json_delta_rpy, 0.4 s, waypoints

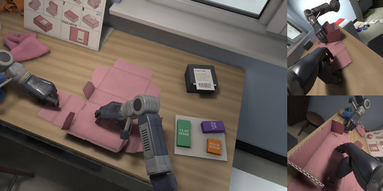R 467 -12 15, 1 3 -100, -4 100 3, 96, tips 15 -11 122, 21 106 124, 4 107 125, -13 107 121, -28 104 102. L 449 257 3, 1 -23 -97, -3 97 -23, 29, tips 16 -17 107, 16 -77 107, 6 -44 74, -10 -40 66, -22 -39 60. Base. Camera 122 -223 807, 55 16 -82, 38 -92 8

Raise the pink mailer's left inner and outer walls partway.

{"right": {"position": {"x": -0.5, "y": 0.0, "z": -11.5}, "rotation": {"roll": -1.7, "pitch": 0.5, "yaw": -0.2}, "thumb": {"thumb_x": 0.1, "thumb_y": 2.8, "thumb_z": 0.4}, "index": {"index_x": -0.5, "index_y": -0.1, "index_z": -0.4}, "middle": {"middle_x": -1.8, "middle_y": -0.5, "middle_z": 0.9}, "ring": {"ring_x": 0.0, "ring_y": -0.9, "ring_z": 0.5}, "little": {"little_x": 0.1, "little_y": 0.2, "little_z": 0.0}}, "left": {"position": {"x": 1.0, "y": -7.2, "z": -3.4}, "rotation": {"roll": 0.5, "pitch": 0.1, "yaw": 0.0}, "thumb": {"thumb_x": -0.1, "thumb_y": 0.9, "thumb_z": -0.3}, "index": {"index_x": -0.9, "index_y": -0.3, "index_z": 0.0}, "middle": {"middle_x": 0.0, "middle_y": -0.1, "middle_z": -0.3}, "ring": {"ring_x": -0.1, "ring_y": -0.6, "ring_z": 0.0}, "little": {"little_x": 0.5, "little_y": 0.0, "little_z": -0.3}}, "base": {"forward": 0.3, "left": 0.0, "turn_left": 0.0}}
